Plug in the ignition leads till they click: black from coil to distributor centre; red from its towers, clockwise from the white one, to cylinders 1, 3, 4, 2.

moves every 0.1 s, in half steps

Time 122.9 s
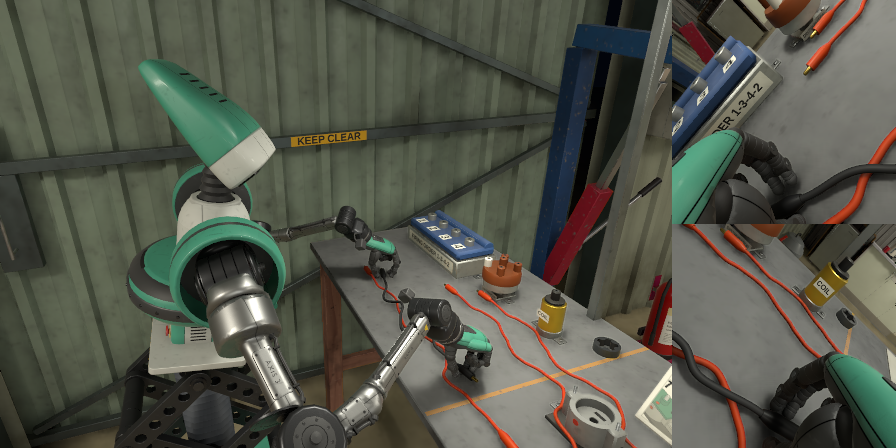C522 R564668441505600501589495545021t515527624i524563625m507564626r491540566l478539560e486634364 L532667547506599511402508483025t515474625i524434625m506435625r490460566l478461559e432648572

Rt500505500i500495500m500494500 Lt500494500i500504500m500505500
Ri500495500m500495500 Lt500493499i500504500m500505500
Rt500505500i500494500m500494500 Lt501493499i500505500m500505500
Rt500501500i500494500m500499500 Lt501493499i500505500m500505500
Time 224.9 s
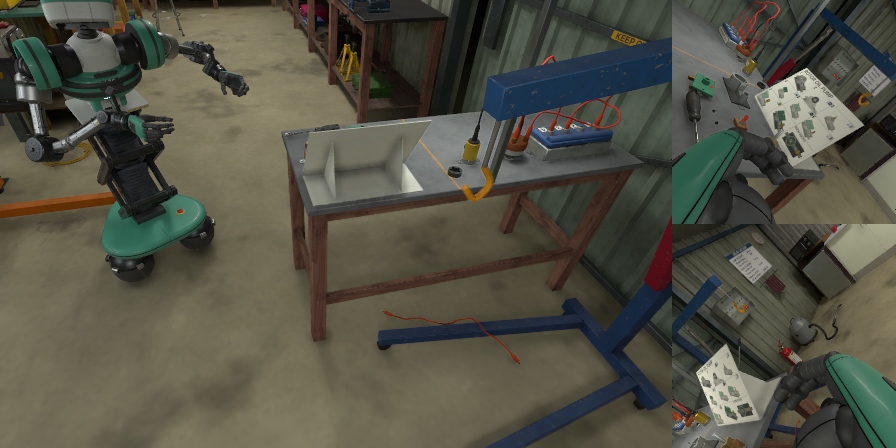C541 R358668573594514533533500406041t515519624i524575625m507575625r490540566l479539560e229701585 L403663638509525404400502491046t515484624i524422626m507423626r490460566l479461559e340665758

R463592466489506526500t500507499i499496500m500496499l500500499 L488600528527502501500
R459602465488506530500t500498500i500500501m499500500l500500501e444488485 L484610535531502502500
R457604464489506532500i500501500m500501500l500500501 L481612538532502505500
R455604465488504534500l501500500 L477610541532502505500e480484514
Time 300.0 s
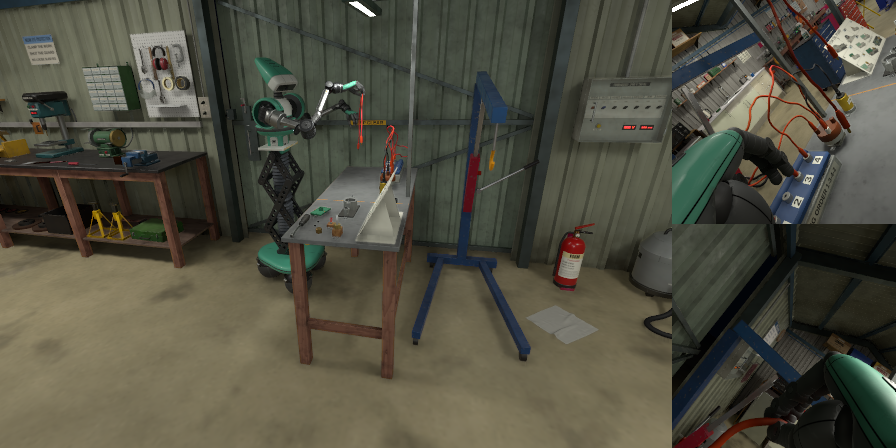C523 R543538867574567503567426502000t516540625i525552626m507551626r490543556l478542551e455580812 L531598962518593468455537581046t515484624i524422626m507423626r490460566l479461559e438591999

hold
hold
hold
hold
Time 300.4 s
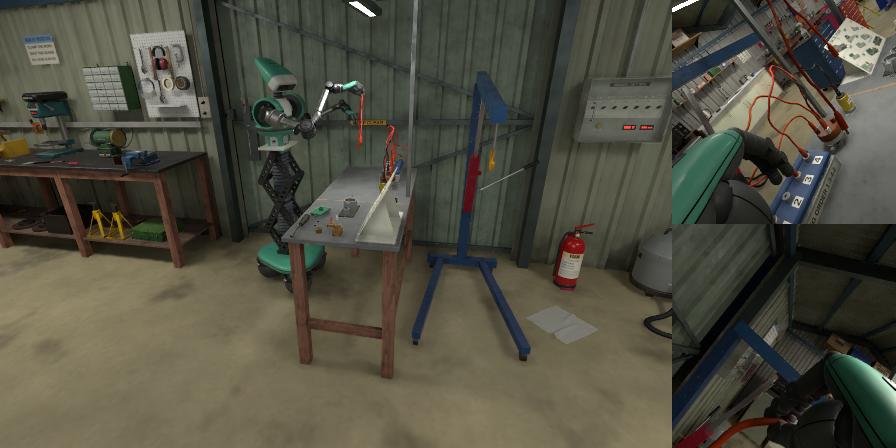C523 R543538867574567503567426502000t516540625i525552626m507551626r490543556l478542551e455580812 L531598962518593468455537581046t515484624i524422626m507423626r490460566l479461559e438591999

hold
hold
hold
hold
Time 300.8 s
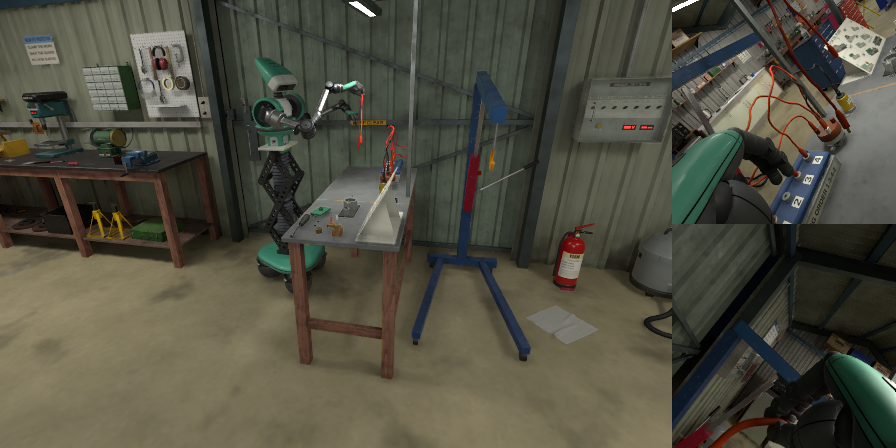C523 R543538867574567503567426502000t516540625i525552626m507551626r490543556l478542551e455580812 L531598962518593468455537581046t515484624i524422626m507423626r490460566l479461559e438591999

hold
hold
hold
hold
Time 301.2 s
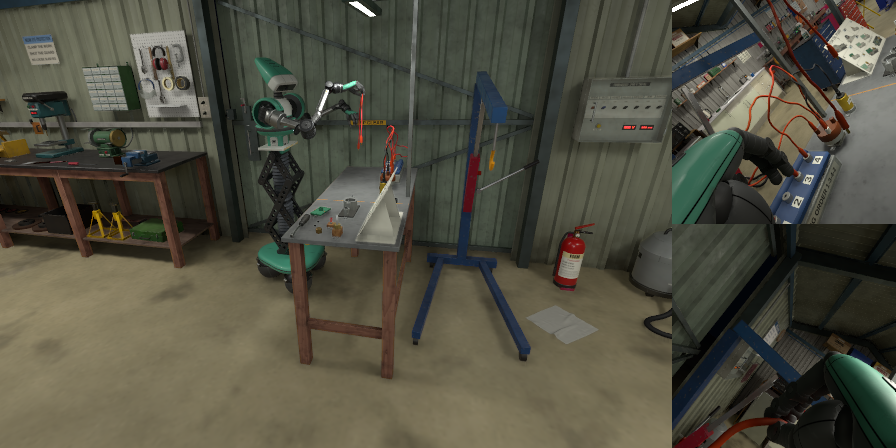C523 R543538867574567503567426502000t516540625i525552626m507551626r490543556l478542551e455580812 L531598962518593468455537581046t515484624i524422626m507423626r490460566l479461559e438591999

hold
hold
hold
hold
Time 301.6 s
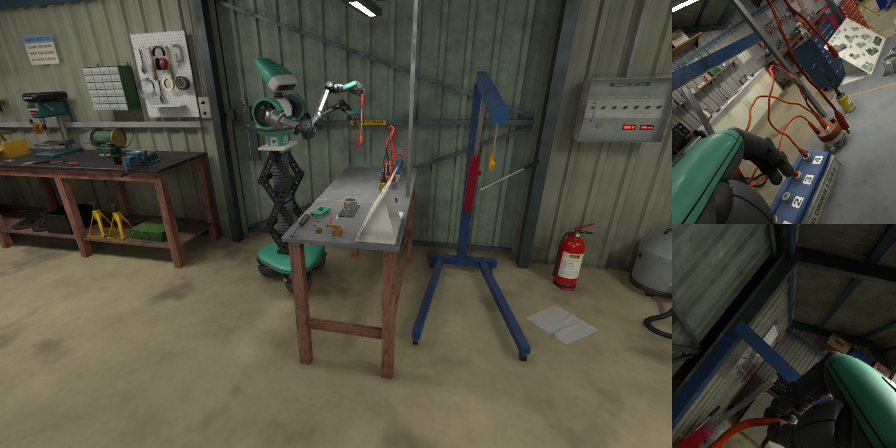C523 R543538867574567503567426502000t516540625i525552626m507551626r490543556l478542551e455580812 L531598962518593468455537581046t515484624i524422626m507423626r490460566l479461559e438591999

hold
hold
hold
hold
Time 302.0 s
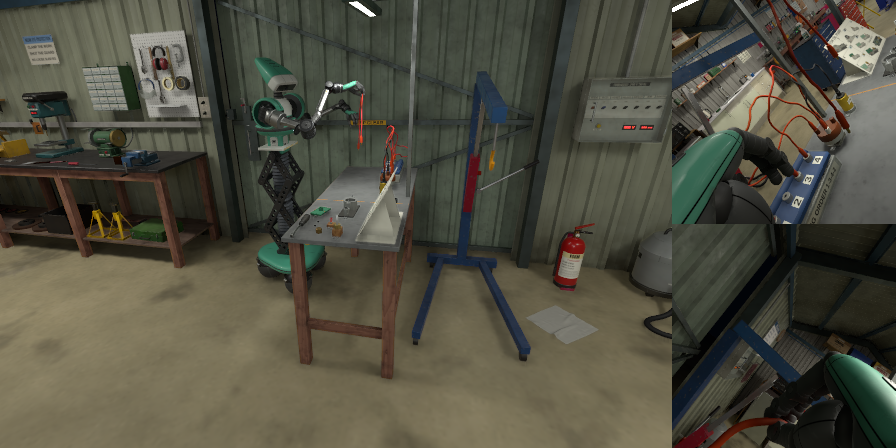C523 R543538867574567503567426502000t516540625i525552626m507551626r490543556l478542551e455580812 L531598962518593468455537581046t515484624i524422626m507423626r490460566l479461559e438591999

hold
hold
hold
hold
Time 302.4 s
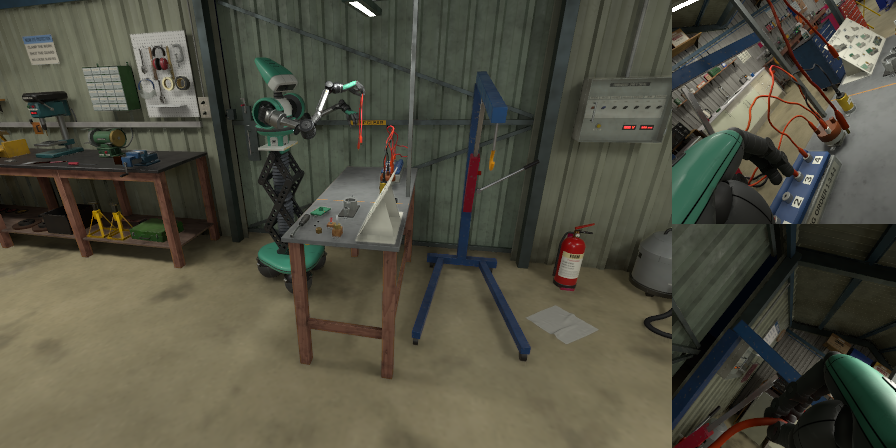C523 R543538867574567503567426502000t516540625i525552626m507551626r490543556l478542551e455580812 L531598962518593468455537581046t515484624i524422626m507423626r490460566l479461559e438591999

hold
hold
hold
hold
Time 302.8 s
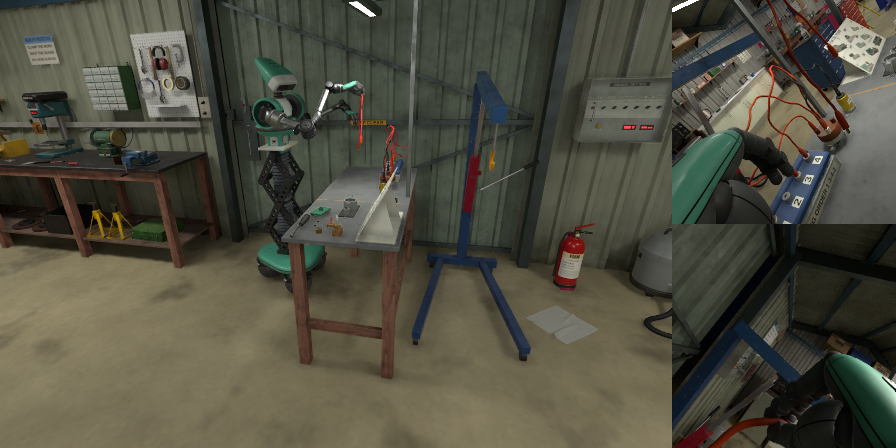C523 R543538867574567503567426502000t516540625i525552626m507551626r490543556l478542551e455580812 L531598962518593468455537581046t515484624i524422626m507423626r490460566l479461559e438591999

R501506506
R506518511500498502500
R512534520499498504500e501504506
R516546530499498506500e499496496
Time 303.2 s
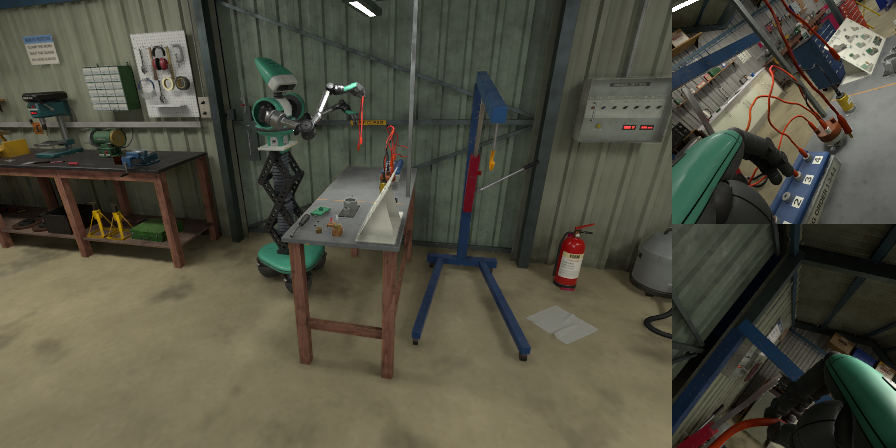C523 R545542870573568503568427503000t516540625i525552626m507551626r490543556l478542551e455581813 L531598961518593468455537581046t515484624i524422626m507423626r490460566l479461559e438591999

R519558537499496506500e500500502
R524570540499496508500e501514514
R524580544500496510500
R525586546500494510500
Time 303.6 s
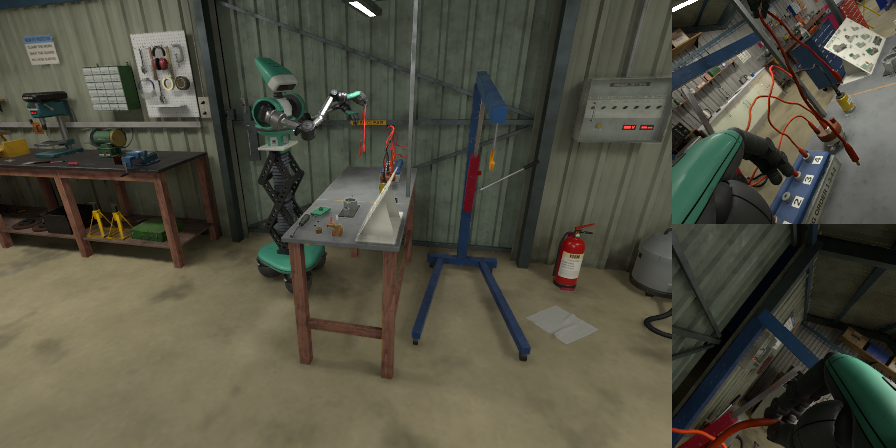C523 R549557878569572505572431505000t516540625i525552626m507551626r490543556l478542551e455583815 L531598961518593468455537581046t515484624i524422626m507423626r490460566l479461559e438591999

R525588546500494510500
R524590544500496510500
R521588539500496510500
R516584532500496510500e498518521
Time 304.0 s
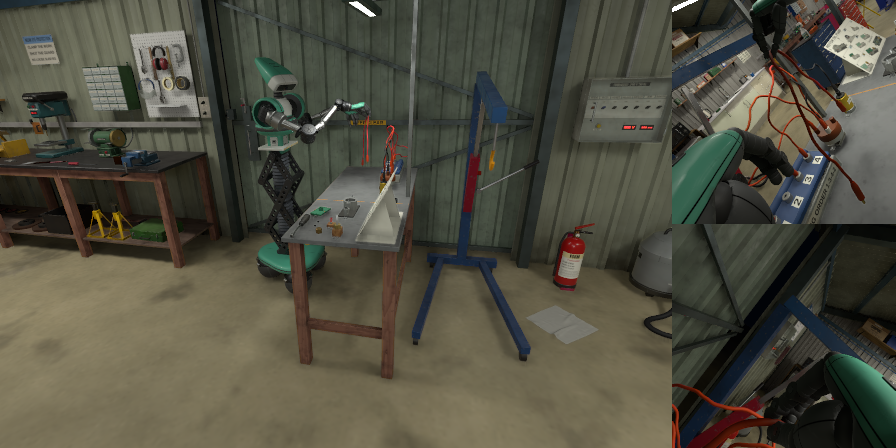C523 R555576888563578507577437508000t516540625i525552626m507551626r490543556l478542551e455589822 L531598962518593468455537581046t515484624i524422626m507423626r490460566l479461559e438591999

R512578522499498508500e497516515
R506570513499500506500
R497562492499500506500
R484554470499502506500
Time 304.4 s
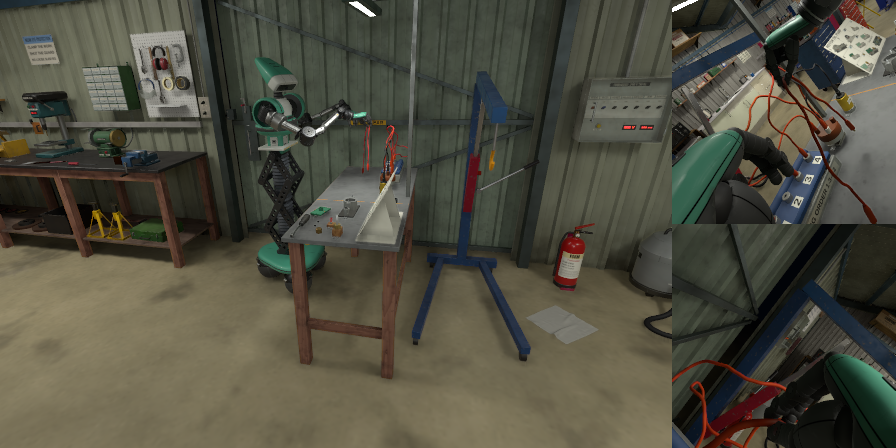C523 R556592890558581506580441509000t516540625i525552626m507551626r490543556l478542551e453594824 L531598962518593468455537581046t515484624i524422626m507423626r490460566l479461559e438591999

R472550446499506506500
R461548432501508504500
R453548423501508504500
R449550424499508504500
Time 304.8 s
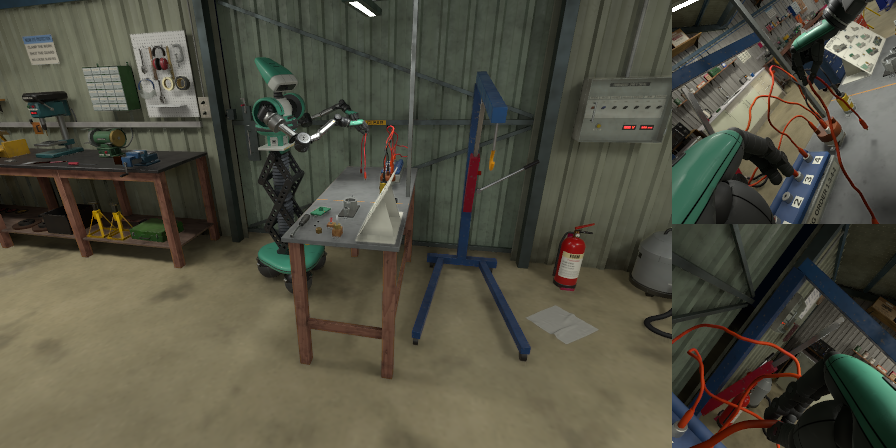C523 R548603877556583504583444505000t516540625i525552626m507551626r490543556l478542551e444601814 L531598961518593468455537581046t515484624i524422626m507423626r490460566l479461559e438591999

R452552440499508506500
R456554461499508506500
R458558483499506508500
R459566499499506508500
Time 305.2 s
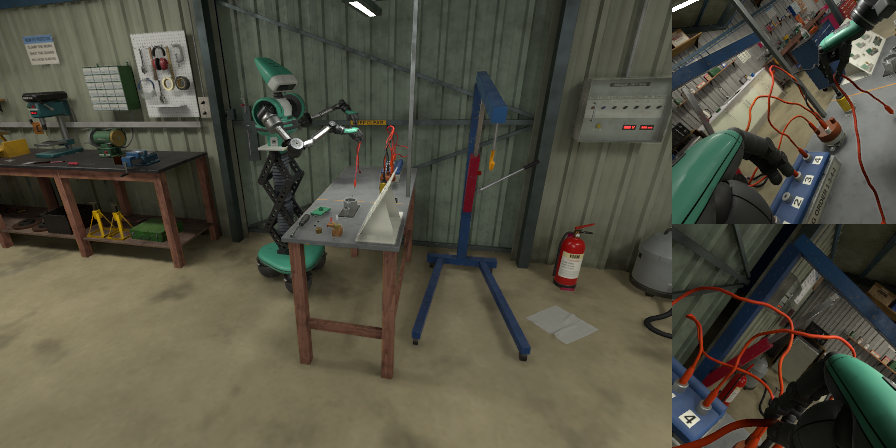C523 R538615868552585501585448501000t515540625i525552626m507551626r490543556l478542551e434607807 L531598961518593468455537581046t515484624i524422626m507423626r490460566l479461559e438591999

R454570506499504508500
R451574509500504510500
R449574511500504512500
R448576514500502510500e467522500
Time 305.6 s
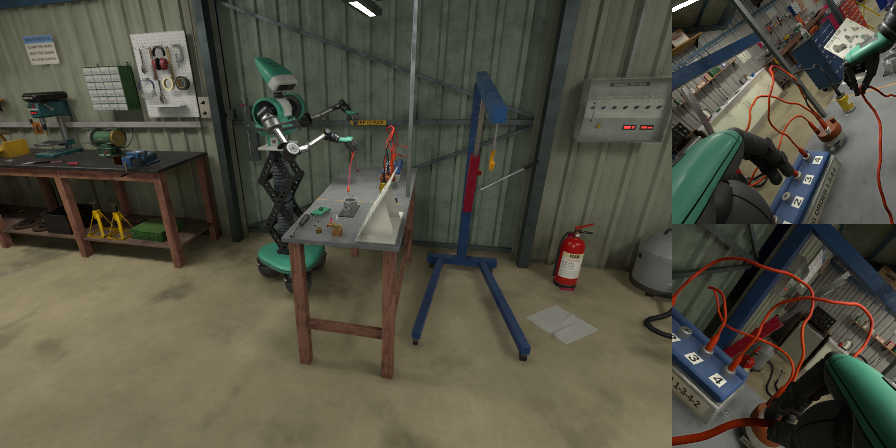C523 R528631869546589499589454498000t515540625i525552626m507551626r490543556l478542551e426614807 L531598962518593468455537581046t515484624i524422626m507423626r490460566l479461559e438591999

R448578516500500510500e467520498
R450580517500500510500e468520502
R449580520500498512500
R449580522500498512500
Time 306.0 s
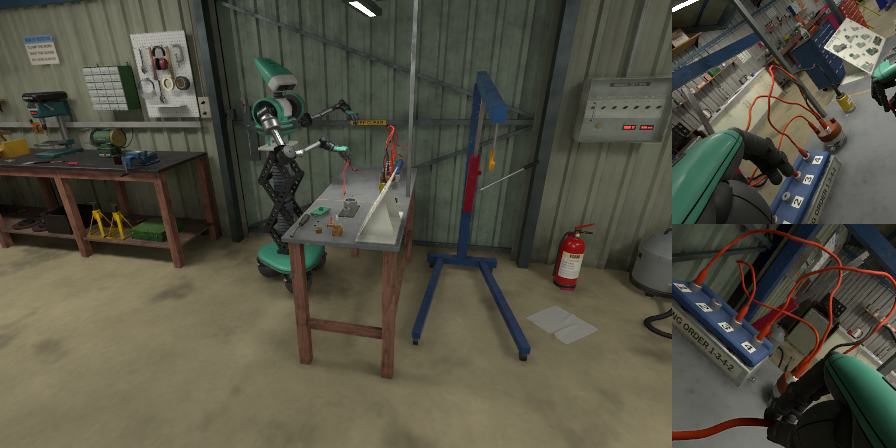C523 R516648873540592499592460498000t515540625i525552626m507551626r490543556l478542551e419618808 L531598962518593468455537581046t515484624i524422626m507423626r490460566l479461559e438591999

R451580521500498510500
R453576521499498508500
R461570517499500508500
R466562514502500510500e486510511
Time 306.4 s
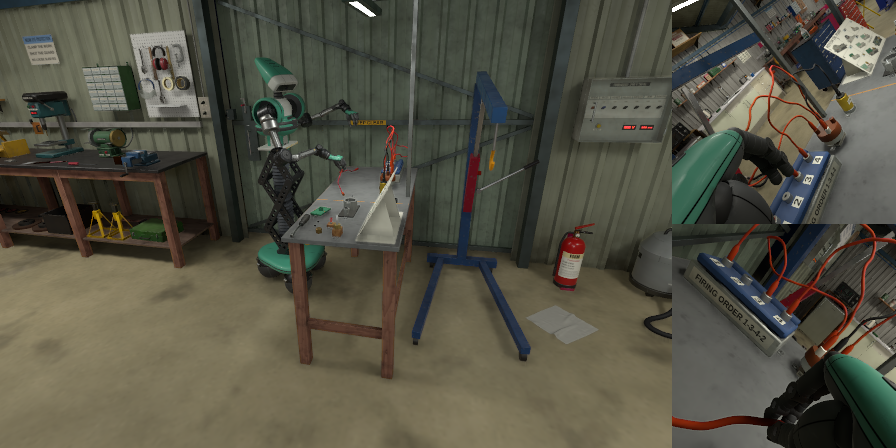C523 R506664877533594499594467499000t516540625i525552626m507551626r490543556l478542551e413622811 L531598962518593468455537581046t515484624i524422626m507423626r490460566l479461559e438591999

R474554511501500508500e491506506
R479548506499500508500
R481544506499500508500
R483538505501500506500
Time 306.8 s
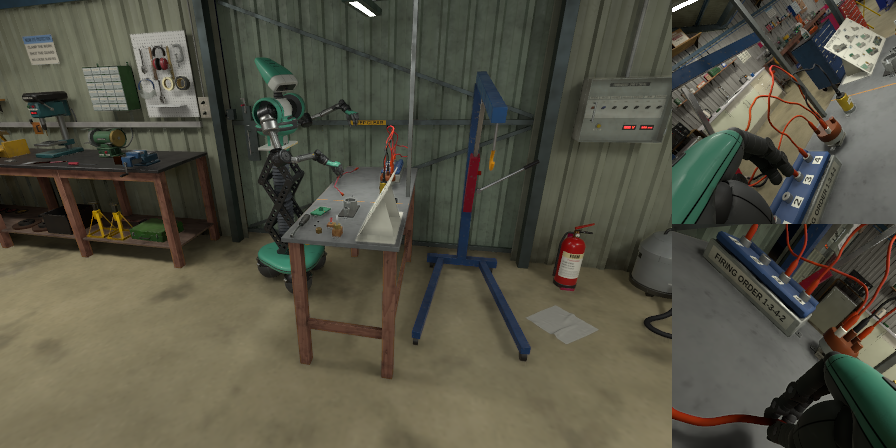C523 R501675879528596499596472499000t515540625i525552626m507551626r490543556l478542551e411624813 L531598961518593468455537581046t515484624i524422626m507423626r490460566l479461559e438591999

R489532504501500506500
R492526501
R496514501
R498504500500500502500
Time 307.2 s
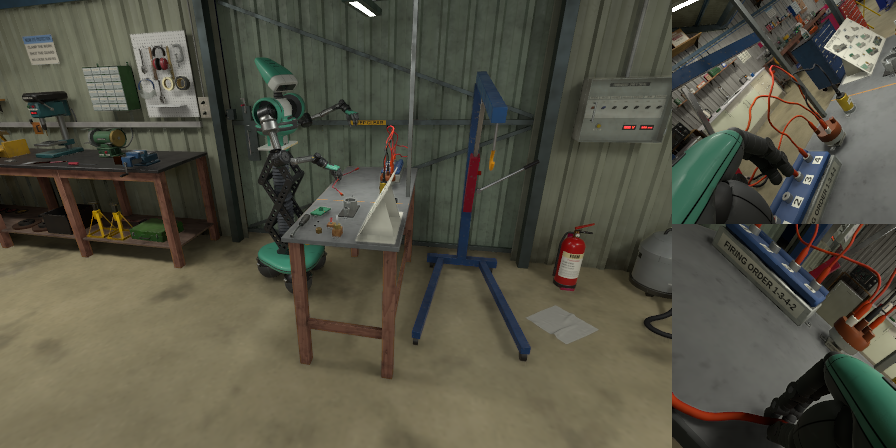C523 R499681880525597500597475499000t515540625i526552626m506551626r490543556l478542551e410624814 L531598962518593468455537581046t515484624i524422626m507423626r490460566l479461559e438591999

R500500500
hold
hold
R509500482500504502500
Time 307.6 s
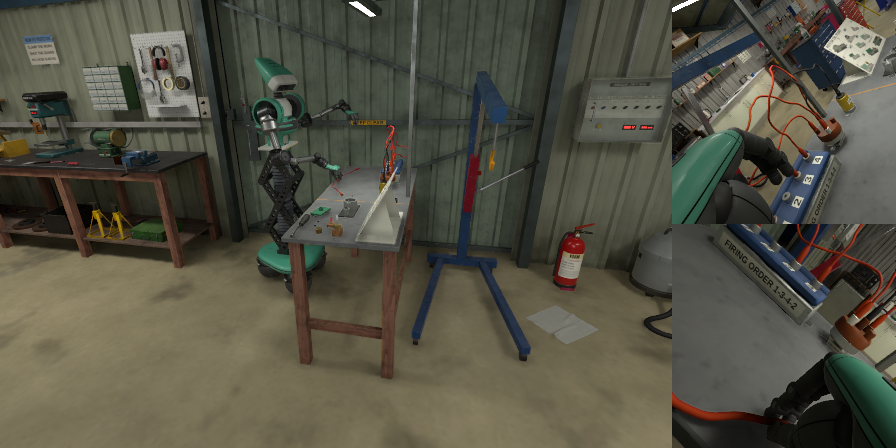C523 R499681880524597500597476499000t515540625i526552626m506551626r490543556l478542551e410624814 L531598962518593468455537581046t515484624i524422626m507423626r490460566l479461559e438591999

R518502464499510506500
R525502451499512508500
R527502446501514508500
R527502446501514508500e516488485
